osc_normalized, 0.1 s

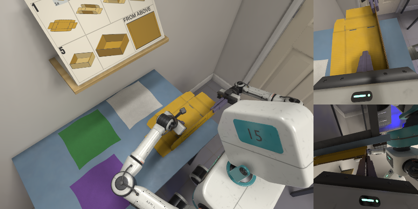R 317 -320 45, 10 100 1, -93 9 35, 5. L 398 -137 19, -5 -58 -81, -100 9 -1, 0. Base. Camera 183 332 969, 36 -41 -84, -73 -69 2

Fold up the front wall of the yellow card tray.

[0.014, -0.002, -0.010, 0.010, 0.100, 0.011, 0.89, 0.000, 0.000, 0.000, 0.000, 0.000, 0.000, 1.00, 0.000, 0.000, 0.000]
